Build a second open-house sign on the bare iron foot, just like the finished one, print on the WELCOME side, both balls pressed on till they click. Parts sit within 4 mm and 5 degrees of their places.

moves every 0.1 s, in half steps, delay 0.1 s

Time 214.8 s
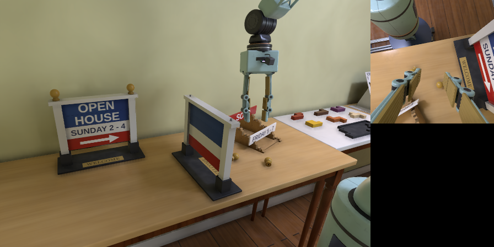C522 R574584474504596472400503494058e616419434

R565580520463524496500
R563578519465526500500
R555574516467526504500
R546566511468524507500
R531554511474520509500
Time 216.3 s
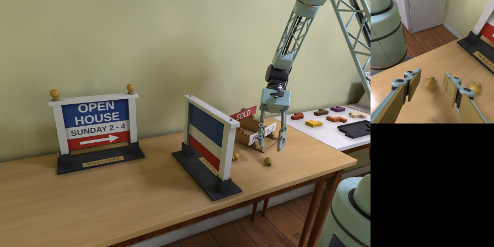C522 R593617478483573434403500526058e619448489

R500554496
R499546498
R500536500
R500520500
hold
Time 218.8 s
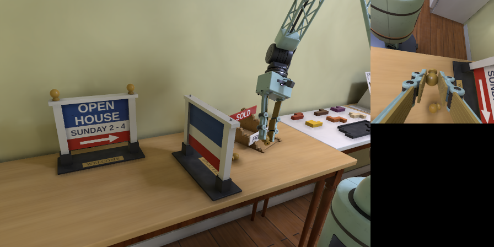C522 R580595466482585450415462465029e620422446

R447424453518458536500
R445428454518456536500
R444432452518456536500
R444436452518456536500
R444440452518458536500
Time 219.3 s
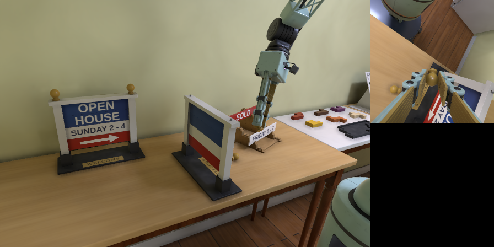C522 R567577456476588458445453431029e626414423

R444444452519458538500
R444448452519458538500
R447450453519456538500
R449454457519456538500
R449458459519456538500
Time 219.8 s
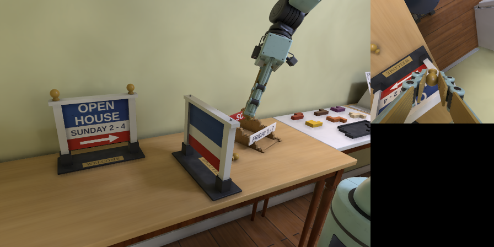C522 R552562442465587464497461408029e636409401

R452462460519458538500
R455464463520458535500
R462470468520458535500
R467480475519458533500
R477490482515464530500
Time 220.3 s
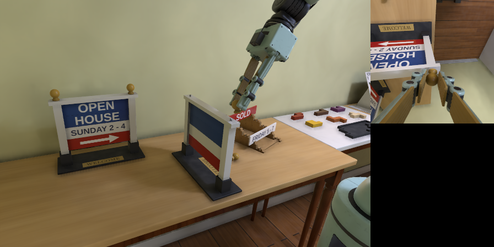C522 R541553432454582465541485410029e640409394

R485498491511472526500
R494510496508480518500
R497524499504490509500
R499526498
hold
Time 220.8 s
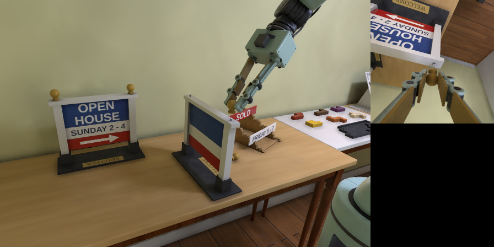C522 R538555430448576462559500420029e637409398

R501502502
hold
hold
R500506500
R501512502
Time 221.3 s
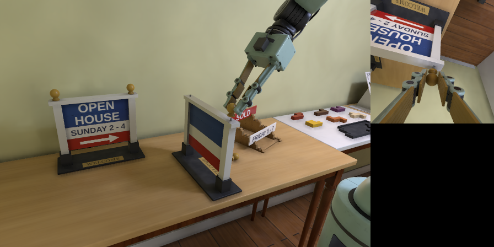C522 R539556430448577462559500419029e637409398

R501512502501500502500
R503510501
R502508499502500499500
R500508500
hold
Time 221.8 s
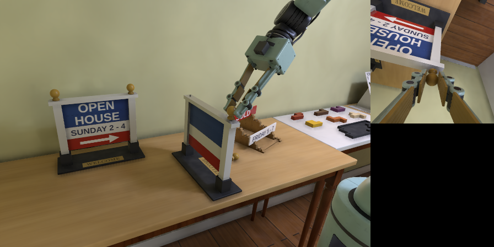C522 R539559430448577462559501419029e636409400

hold
hold
R500504500
R500508500
R498510501
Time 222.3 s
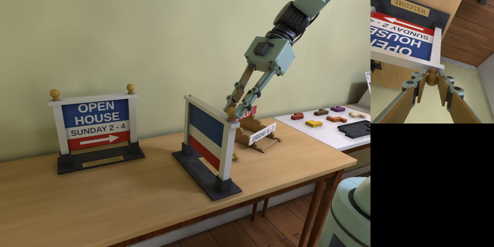C522 R539560430448577463559501420029e635409400

R497510499
hold
hold
hold
R500502500
R501496502
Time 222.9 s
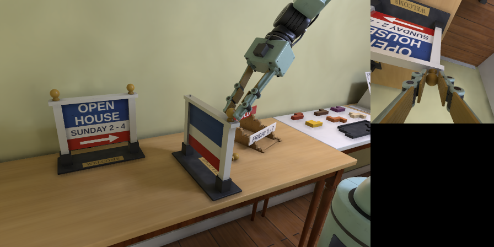C522 R539560430448577462559501420029e635409400

R500494500
R500494500
hold
hold
R500504500
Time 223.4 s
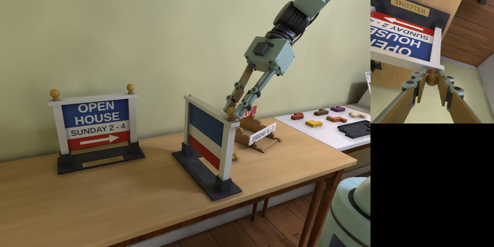C522 R539559430448577463559501419029e636409400

R500508500
hold
hold
R500504500
hold
R500504500500500500525
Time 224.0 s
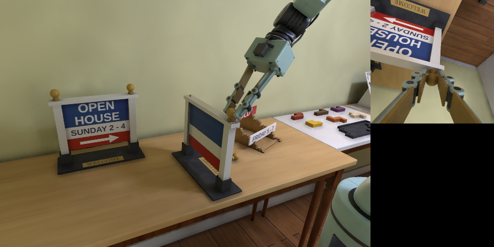C522 R539560430448577462559501420029e635409400

hold
hold
hold
hold
hold
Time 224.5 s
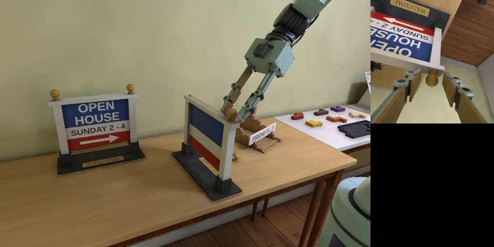C522 R539560430448577462559501420054e635409401

R503496501
R513482510
R523466518
R529460522
R527466523499500498500
R526490535501502497500
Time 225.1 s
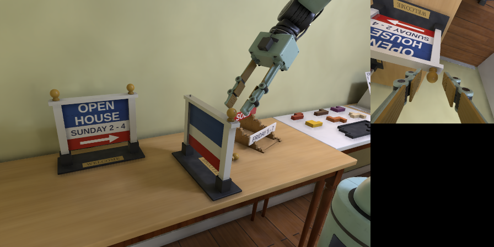C522 R543555434448577463559501419054e639409397

R526516550501502497500
R528546564500502496500
R528568579502502495500
R527582587502504495500
R527588587502504495500
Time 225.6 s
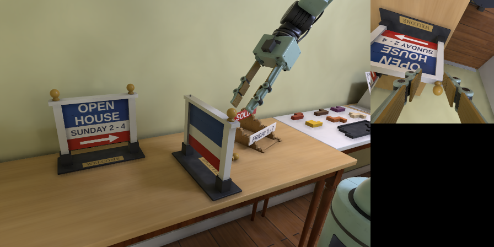C522 R550560447448578464558500418054e635410407

R526592585504504494500
R525594583506504493500
R524598581
R523600577506504493500
R520602572
